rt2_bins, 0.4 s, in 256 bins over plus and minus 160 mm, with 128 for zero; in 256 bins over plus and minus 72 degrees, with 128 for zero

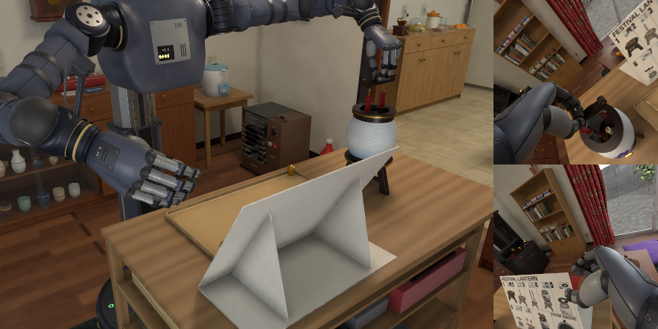R 655 -381 326, 18 86 -48, 98 -20 1, 34, tips 15 23 125, 21 71 125, 4 71 125, -12 72 122, -28 74 109. L 565 369 336, 7 -1 -100, -96 26 -7, 7, tips 15 -35 124, 23 -58 125, 6 -56 125, -10 -42 56, -22 -42 51. Base. Camera 1157 -756 618, -64 65 -41, 71 70 1

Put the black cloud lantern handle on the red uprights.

0 128 128 128 128 128 128 164 128 128 128 128 128 128 128 128 128 128 128 128 128 128 128 128 124 122 127 127 132 255 127 129 129 128 128 128 128 128 128 127 127 128 128 128 128 128 128 128
